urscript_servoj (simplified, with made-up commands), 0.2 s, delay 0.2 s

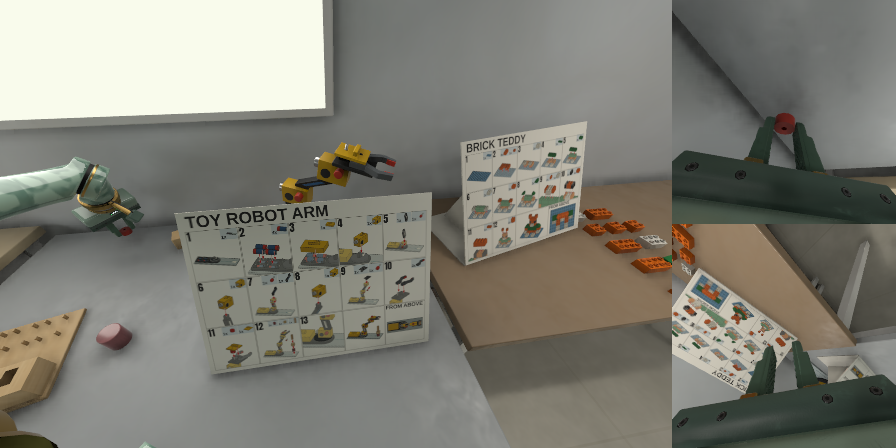R joints 123 98 -96 114 -92 68 87, 512 -422 215, 57 40 -72, -82 18 -55, 22. L joints 113 79 -118 60 -119 69 -132, 477 753 44, 10 40 -91, -98 21 -2, 25. Torso joints 170. Base. Head 18 42. Camera 226 26 486, 70 23 -67, 32 -95 0
right: servoj([2.1401, 1.7111, -1.6816, 1.9864, -1.5977, 1.1817, 1.5271])
right: rq_move(204)
left: servoj([1.9746, 1.3805, -2.0679, 1.0482, -2.0786, 1.2006, -2.3060])
left: rq_move(197)
set_torso([0.170])
set_base([0.000, 0.000, 0.0000])
set_head([0.3207, 0.7384])

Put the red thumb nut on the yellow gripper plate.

left: servoj([2.1118, 1.5271, -1.9453, 1.3433, -2.0727, 1.4314, -2.2298])
left: rq_move(203)
set_base([0.000, 0.000, -0.0001])
set_head([0.3227, 0.7386])
